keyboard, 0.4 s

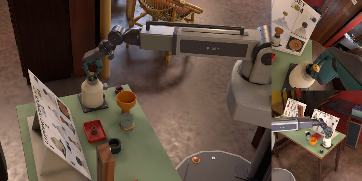R -142 961 1249, 1 100 -1, -100 1 8, 16, tips 14 31 121, 24 62 123, 6 61 122, -8 28 65, -17 31 56. Camera 1132, 4 64 77, 100 -6 0

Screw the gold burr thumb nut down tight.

> w1 e44 x15
